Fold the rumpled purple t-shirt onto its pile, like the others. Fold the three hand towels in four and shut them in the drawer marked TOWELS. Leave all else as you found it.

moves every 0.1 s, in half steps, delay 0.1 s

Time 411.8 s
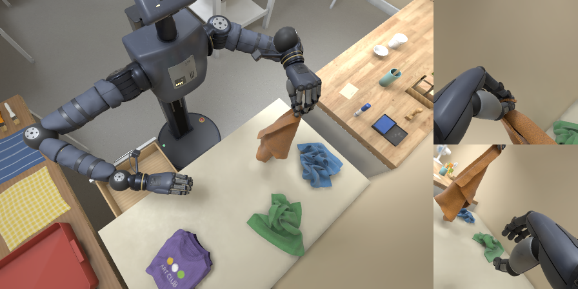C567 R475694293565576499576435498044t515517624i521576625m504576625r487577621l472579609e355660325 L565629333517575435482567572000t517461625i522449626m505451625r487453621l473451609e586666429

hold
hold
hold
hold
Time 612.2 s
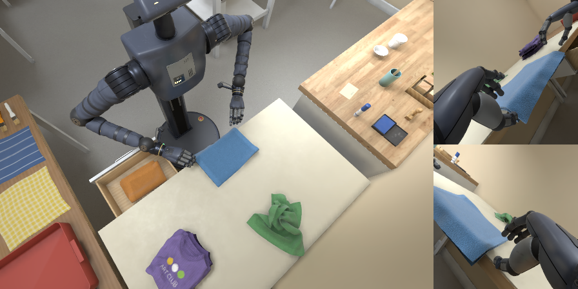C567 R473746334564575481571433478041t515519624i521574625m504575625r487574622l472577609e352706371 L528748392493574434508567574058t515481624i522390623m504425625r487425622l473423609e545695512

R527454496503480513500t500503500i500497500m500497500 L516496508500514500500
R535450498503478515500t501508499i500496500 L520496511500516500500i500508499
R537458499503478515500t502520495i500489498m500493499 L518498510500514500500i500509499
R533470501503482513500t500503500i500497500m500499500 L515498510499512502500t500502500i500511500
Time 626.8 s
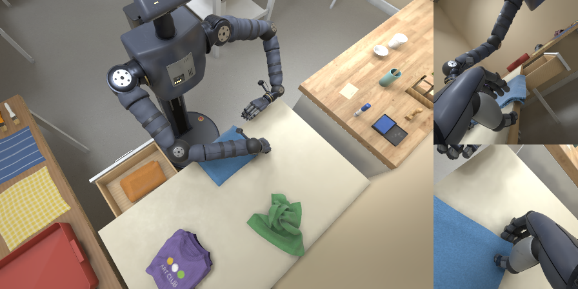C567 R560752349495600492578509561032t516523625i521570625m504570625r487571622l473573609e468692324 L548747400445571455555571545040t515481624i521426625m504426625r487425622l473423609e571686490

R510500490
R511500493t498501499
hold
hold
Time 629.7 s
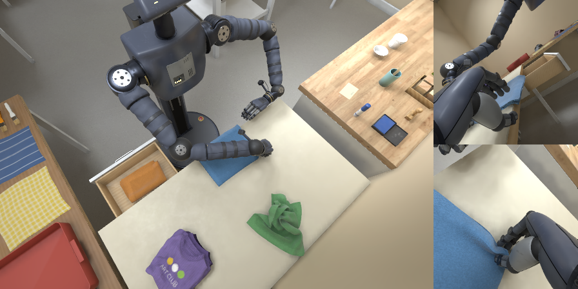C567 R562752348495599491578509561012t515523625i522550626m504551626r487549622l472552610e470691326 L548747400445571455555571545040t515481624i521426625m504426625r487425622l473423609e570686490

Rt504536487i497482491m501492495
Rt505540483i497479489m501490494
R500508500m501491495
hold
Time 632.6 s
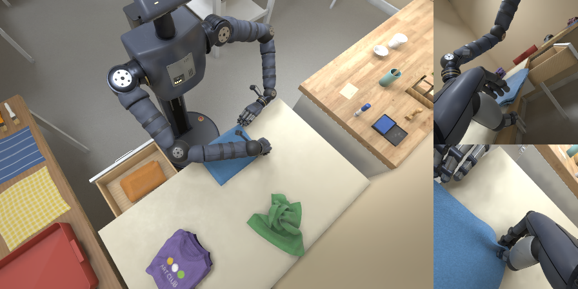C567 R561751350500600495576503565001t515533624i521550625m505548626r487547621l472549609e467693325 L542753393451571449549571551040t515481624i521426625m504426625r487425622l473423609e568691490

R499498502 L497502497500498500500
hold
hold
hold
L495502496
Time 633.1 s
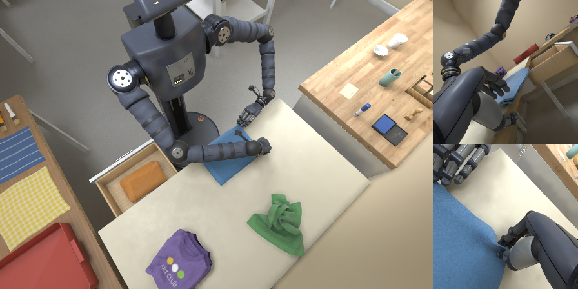C567 R560751350500600496575503566001t515533624i521550625m505548626r487547621l472549609e466693324 L541753392452571448548571552040t515481624i521426625m504426625r487425622l473423609e568691490

L490502490
L487502484
L486504483
L483504483
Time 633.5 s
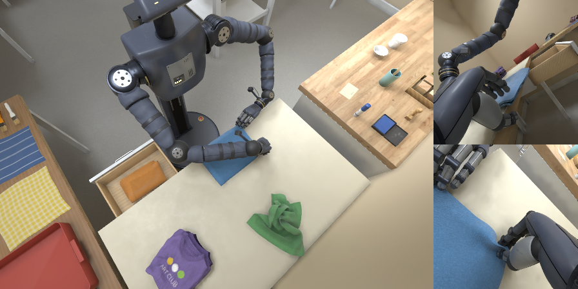C567 R560751350500600496575503566001t515533624i521550625m505548626r487547621l472549609e466693324 L539754390452571448548571552040t515481624i521426625m504426625r487425622l473423609e568693489

L481500482
L481498482
L484500482
L483500483
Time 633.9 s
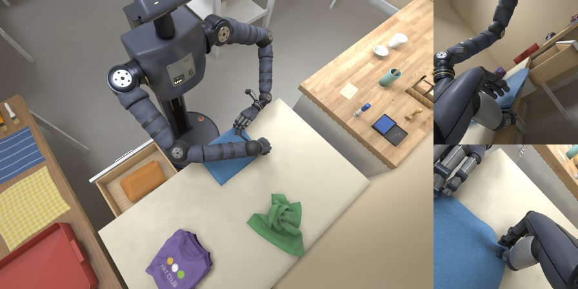C567 R560751350500600496575503566001t515533624i521550625m505548626r487547621l472549609e466693324 L535754386452571448548571552040t515481624i521426625m504426625r487425622l473423609e568695487

L483500486
L488500490
L492500494
L495500496
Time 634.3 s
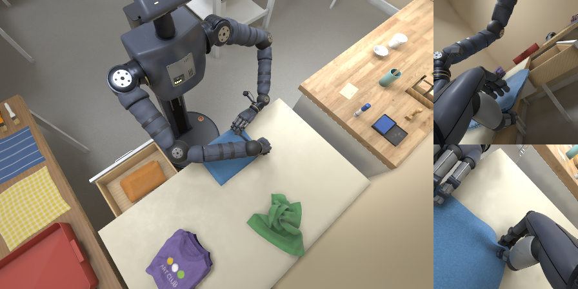C567 R560751350500600496575503566001t515533624i521550625m505548626r487547621l472549609e466693324 L532754383452571448548571552040t515481624i521426625m504426625r487425622l473423609e567697485

hold
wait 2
L503498500t500496500i500505500m500505500r500505500l500505500
L504496501
L504494501t500496500i500505500m500505500r500505500l500505500
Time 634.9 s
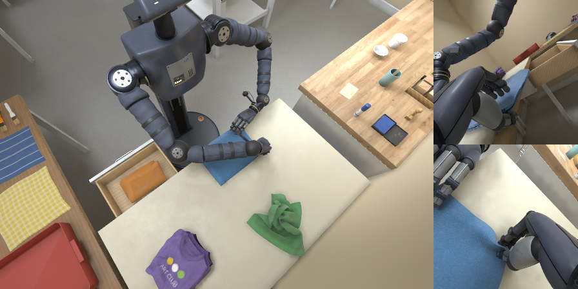C567 R560751350500600496575503566001t515533624i521550625m505548626r487547621l472549609e466693324 L532754383452571448548571552038t515480624i521427625m504427625r487427622l473424609e567697485

L502494501t500497500i500505500m500505500r500506500l500505500
L502494501t500497500i500505500m500505500r500505500l500505500
L504494501t500497500i500505500m500505500r500506500l500505500
L506494499t500497500i500505500m500505500r500506500l500505500
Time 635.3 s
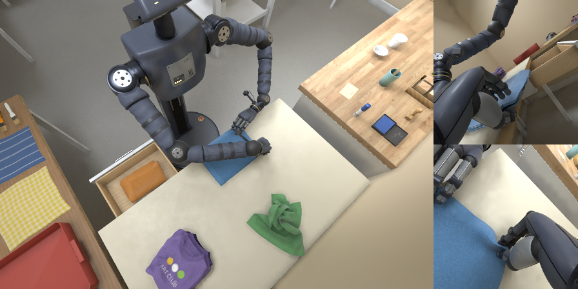C567 R560751350500600496575503566001t515533624i521550625m505548626r487547621l472549609e466693324 L533753383452571448548571552026t515475624i521434625m504434625r487434622l472431609e568696486

L504496498t499497500i500505500m500505500r500506500l500505500
L504498498t499496500i500505500m500505500r500506500l500505500
L504498498t499496500i500506500m500505500r500506500l500505500
L505498497t499495500i500506500m500505500r500506500l500505500
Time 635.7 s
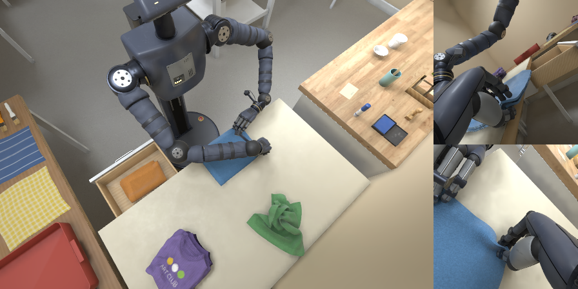C567 R560751350500600496575503566001t515533624i521550625m505548626r487547621l472549609e466693324 L534752383452571448548571552017t516472624i521440626m504440625r487441622l472437609e568696486

L505498497t499495500i500506500m500505500r500506500l500505500
Lt498495500i500506500m500505500r500506500l500505500
Lt498495500i500506499m500505500r500506500l500505500
Lt497494500i500507498m500506500l500505500
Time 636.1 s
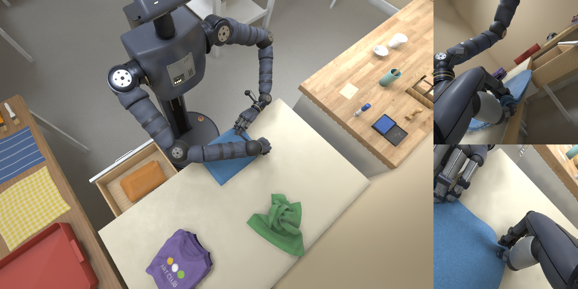C567 R560751350500600496575503566001t515533624i521550625m505548626r487547621l472549609e466693324 L534752383452571449548571552006t518468625i521446626m504446626r487449622l472444609e568696485

Lt497492499m500506499l500505500
Lt498489497i500506498m500503498l501504500
Lt500475491i498515495m501507496
Lt502463482i497521490m501511493
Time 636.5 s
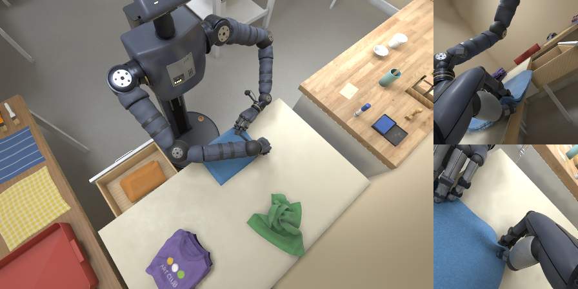C567 R560751350500600496575503566001t515533624i521550625m505548626r487547621l472549609e466693324 L534752383452571449548571552003t518467626i522448626m504449627r487452622l472450609e568696485

L503500497t503460480i497524489m501512494
Lt503461480
hold
Lt503460480m502511494
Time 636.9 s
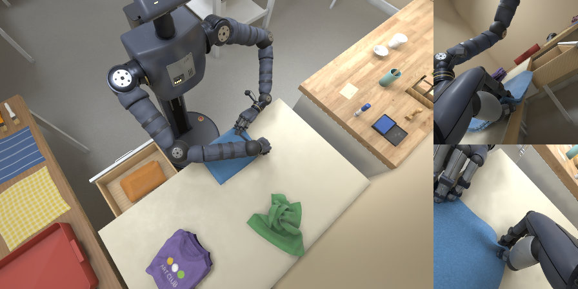C567 R560751350500600496575503566001t515533624i521550625m505548626r487547621l472549609e466693324 L534752383451571449548571552000t518465625i522450626m502451625r487453622l473451609e568696485

hold
hold
Lm503511494
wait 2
R503500500 L504500498
R504498501501500498500 L506500499500498497500
R509498502503502497500 L507498501
R509498502502502494500 L510498500501498498500
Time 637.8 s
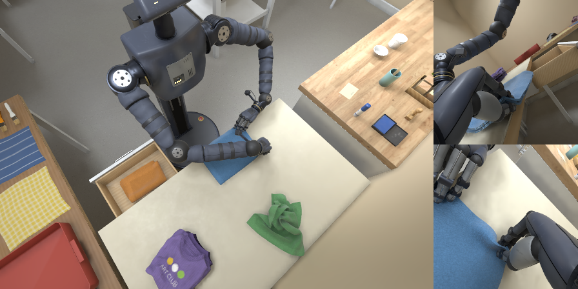C567 R561751350500600496575502566001t515533624i521550625m505548626r487547621l472549609e467693325 L534751383452571448548571552000t518465625i522449626m502451625r487453622l473451609e568696485

R510496503502502494500 L509498502t502461481
R510496503 L506496502501498498500t501469487i497518492m502508496
R509496505504502495500 L505496504503498497500t500477491i498514494m502506497
R509496505502502494500 L505496504t499478493i498513495
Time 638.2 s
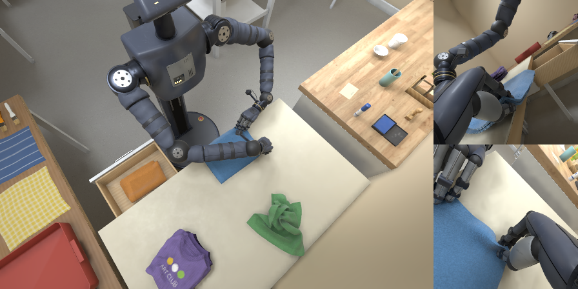C567 R563750351504600498576499565001t515533624i521550625m505549626r487547621l472549609e467694325 L536751383453572448548570553000t518465625i522450626m502451625r487453622l473451609e569694486

R507498504502502494500 L506496502t499478492m502506497
R509496505 L506496502501500498500
R506498502503502497500
R506498502 L502498501
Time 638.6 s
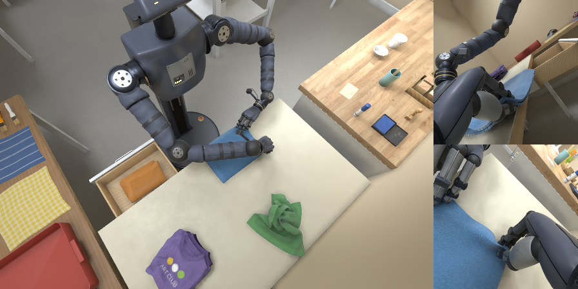C567 R565750352507600499577495564001t515533624i521550625m505549626r487547621l472549609e467695326 L538750384455573449549568554001t518466626i523449626m504451626r487453622l473451609e569693487

hold
hold
hold
R500498500 L500498500
R496490499501500498500 L497490500504500495500
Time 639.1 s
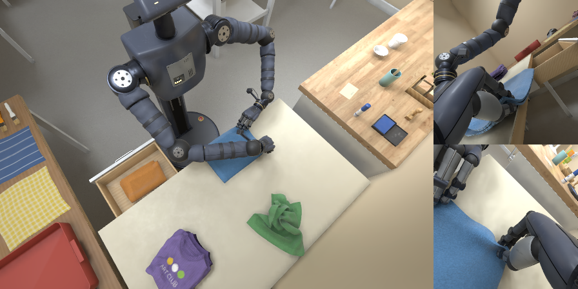C567 R566749352508600500577494563001t515533624i521550625m505549626r487547621l472549609e467695326 L538750384455573449549568554001t518466626i523449626m504451626r487453622l473451609e569692487

R493480496 L494478498508502491500
R488470493503500500500 L489468494512506489500
R485466490504500498500 L482464490516508487500
R480470486504500498500 L479464488518506484500
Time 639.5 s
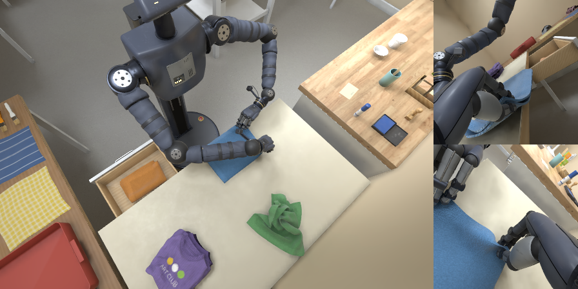C567 R564744351509600502577492563001t515533624i521550625m505549626r487547621l472549609e465694324 L537745383458579456555561557001t518466626i523449626m504451626r487453622l473451609e572688487

R476474482504500498500 L474468484517502483500
R474476478 L472474480514500486500
R471480476501500498500 L471480479513500487500
R468486476503500497500e465494474 L469484477513500487500t499477492
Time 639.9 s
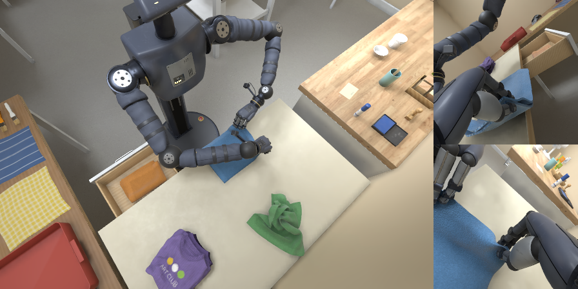C567 R559739347511599504577489563001t515533624i521550626m505549626r487547621l472549609e460693319 L531739380467588466562547563001t518466626i523450626m504451626r487453622l473451609e576682483

R468490476 L469486477513500487500
R469492475503500497500 L468490476513500487500
R466494475 L468494476512500489500
R466496475503500497500 L467494478512500489500
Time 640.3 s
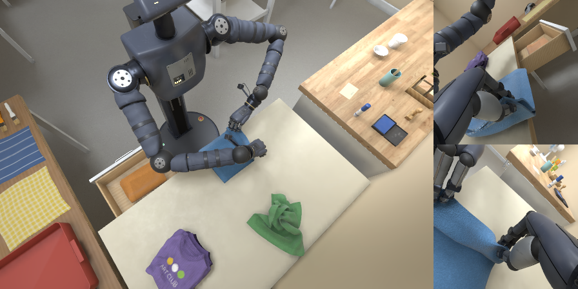C567 R552737342513599505577487562001t515533624i521550626m505549626r487547621l472549609e452693314 L525737375476594475566535566001t518466626i523450626m504451626r487453622l473451609e580680475

R468496473 L468494479512500489500
R466498475504500498500 L468496476510500490500
R466498475504500498500m501488493 L469496475510498490500
R468498473503500497500 L468496476512498489500
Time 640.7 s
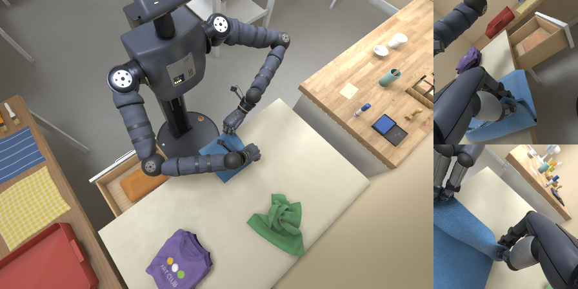C567 R545736336515599507577484562001t515533624i521550626m504549626r487547621l472549609e444694311 L518736371483597483569524569001t518466626i523450626m504451626r487453622l473451609e582681463

R468500473503500497500 L468498476512500489500
R466500475503500497500 L468500476512500489500
R466502475504500495500 L466500475510500488500e476560447
R466504475504500495500 L466502475510500488500e449608458
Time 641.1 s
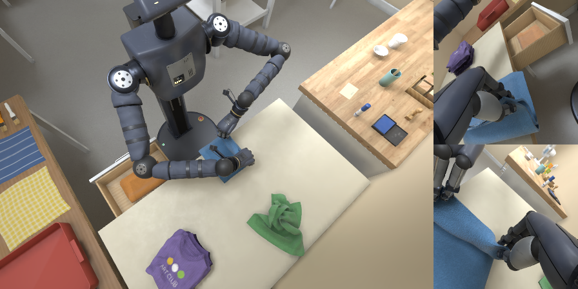C567 R538736331517598509576481562001t515533624i521550626m502548626r487547621l472549609e435695309 L512736366492599491570512570001t518466626i522450626m504451626r487453622l473451609e582684450

R468504473504500495500 L467504478512500489500t499475491i497513494e433618458
R469504475 L469504477513500487500t500471489i497515493m501508496e429598451
R468506476503498497500 L469506477513498487500t501468487i497517492e430580447
R466508475505500494500 L470508480512498489500t502466484i499520491m501509495e435560449
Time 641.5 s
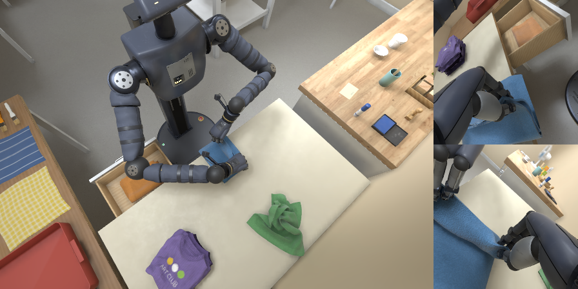C567 R531737325520597511576477561001t515533624i521550626m502548626r487547621l472549609e427696308 L505737361500600500570500571000t517465626i520449626m504451626r487453622l473451609e570706440

R466512475505500494500 L471510481512500489500t502463482i498522490m501511495e443546450
R469514475504500495500 L471514481510502488500t502464483i497521490m501510495e447534454
R471518476504500495500 L471518481509500489500t502462482i498521490e452526458
R472522477505500494500 L473522483509500489500t503459479i497523488m499511493e457522462
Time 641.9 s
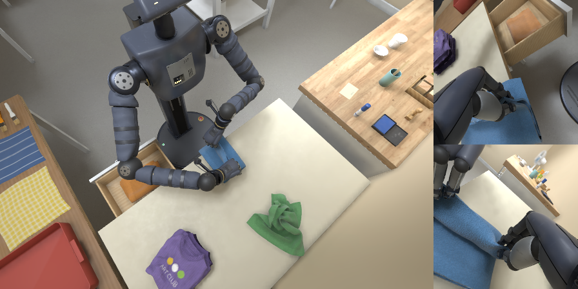C567 R524739320525596515574472561001t515533623i521550626m502548626r487547621l472549609e420698308 L499739357508599508570488571000t518465626i521450626m506452626r487453622l473451609e557717430

R472524480504500495500 L474524484510500490500e458518463
R478524482504500495500 L477524487510500490500e465512471
R483524486 L482524490508500491500e472508477
R488522490503500497500 L485522496506500492500e479506485
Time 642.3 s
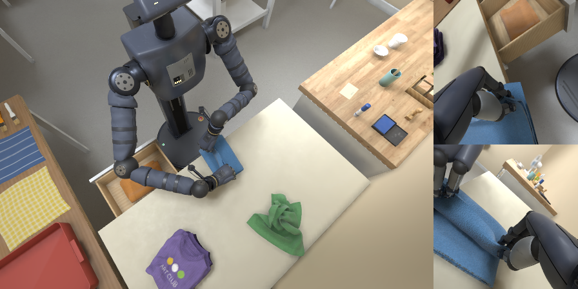C567 R518745316528594518573467560001t515534623i521550626m502549626r487547621l472549609e414701310 L494745353516597516568477569000t518465626i522450626m506451626r487453622l473451609e546721421

R492516494 L490516497
R497508497 L496510499501500498500
R498504499
Li496523489
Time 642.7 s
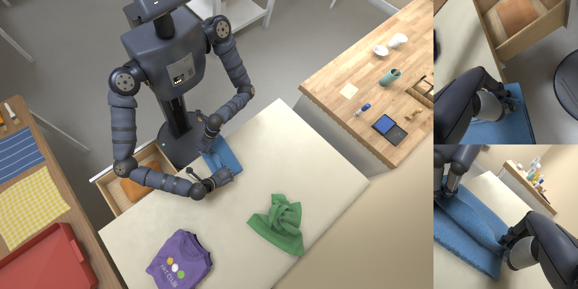C567 R517747315529594519573465559001t515534623i521550626m502549626r487547621l472549609e413702311 L493747353519597518568474569000t518465626i522450626m506451626r487453622l473451609e544721420

L499500502
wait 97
Rt504532486i497480490m503490494r500502501l499502501 Lt502463482i497519491m499509495r500498500l499498500
Rt502515495i499497497m501503498r499512502l497510502 Lt499482493i499503498m499495499r500492500l498491501
Rt500492501i500517501m501520500r499524502l498522502 Lt498508499i500482501m499483501r498476501l498478501
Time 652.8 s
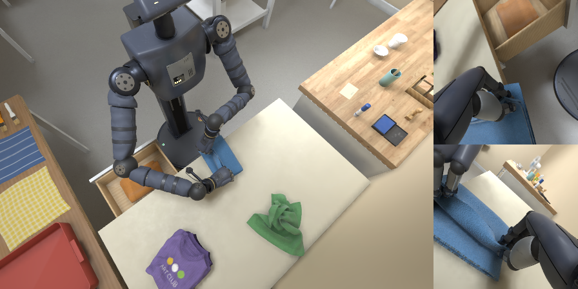C567 R517747315529594519573466559001t515534623i522551626m502549626r487548621l472549609e413702311 L493747353519597518568474569000t518465626i522450626m505451626r487453622l473450609e544721420

Rt500481501i499525499m501526500r500524500l500523500 Lt497520500i499474500m499474500r500476500l500476500
Rt500478502i499523499m502518499r501515499l502517499 Lt498523499i499476498m499478499
Rt500486500i499514499m502512499r501509498 Lt499514500i499487499r502491499l501491499
Rt500496500i500504500m501504500r501505499l502506499 Lt500504499i500497499r501494499l501494499
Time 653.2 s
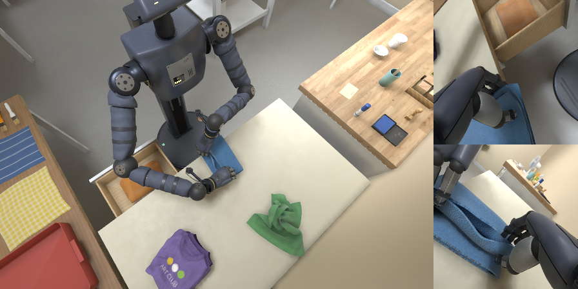C567 R517747315529594519573466559039t515519625i521574626m503573626r487573622l471574610e413702311 L493747353518597518568474569039t515480625i521426626m504427626r487428622l472426610e544721420

Rt500501500i500499500m500502500l501504499 Lt500499500m500499500
Li500501500r500498500
hold
hold
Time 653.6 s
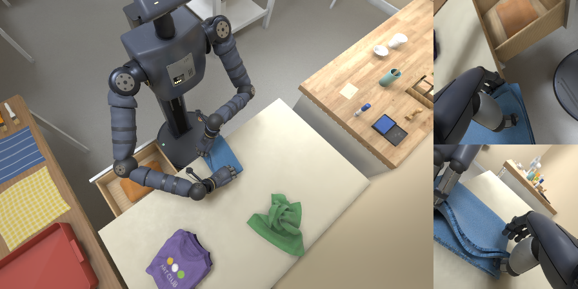C567 R517747315529594519573466559046t515516625i521577625m504577625r488578621l472580609e413702311 L493747353518597518568474569046t515484624i521423625m504422625r488422622l472420609e544721420

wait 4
R497500497 L498500499
R494500495 L495500496
R492500494 L494500495
R491500492 L494500495
R491500492 L494500495
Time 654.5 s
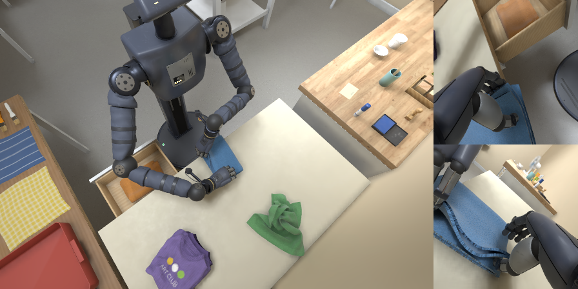C567 R516747314529594519573466559046t515516625i521577625m504577625r488578621l472580609e412702311 L492747352518597518568474569046t515484624i521423625m504422625r488422622l472420609e544721419

R489498494 L491498495
R489498494 L491498495e488504493
R492498494 L494498495e488504493
R495498496 L495498496e491502495
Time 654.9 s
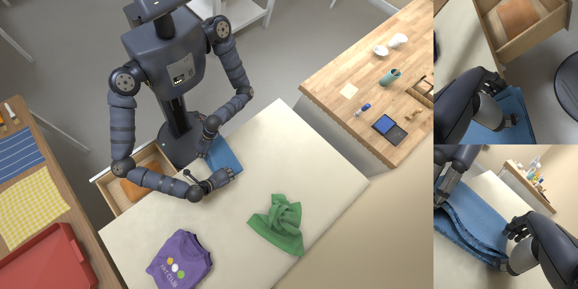C567 R514747313529594519573466559046t515516625i521577625m504577625r488578621l472580609e410702311 L490747351518597518568474569046t515484624i521423625m504422625r488422622l472420609e542722418

R497496497 L497498497
hold
hold
hold
